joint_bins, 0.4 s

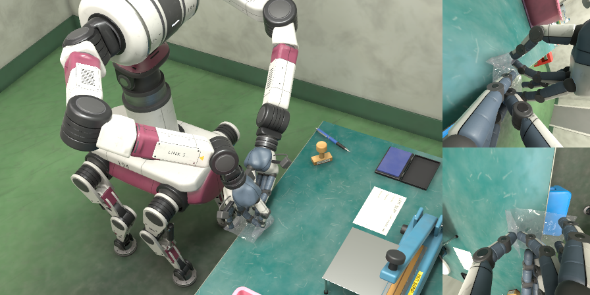R joints 117 50 51 97 -96 -46 -133, 643 -306 43, 31 7 -95, -95 -5 -31, 0, tips 0 -8 146, 23 78 145, 0 8 149, -23 77 145. L joints 91 -2 70 67 -60 -11 111, 594 -262 44, 15 -83 -53, -43 -54 73, 0, tips 0 -21 143, 23 -9 156, 0 -32 158, -23 -10 155. Torso joints 146. Camera 1226 -1113 1268, -46 56 -69, 83 54 -12

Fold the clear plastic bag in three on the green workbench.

128 129 128 129 128 128 128 0 128 128 128 128 128 128 128 128 128 128 128 128 128 128 128 128 128 128 128 0 128 128 128 128 128 128 128 140 124 128 128 128 128
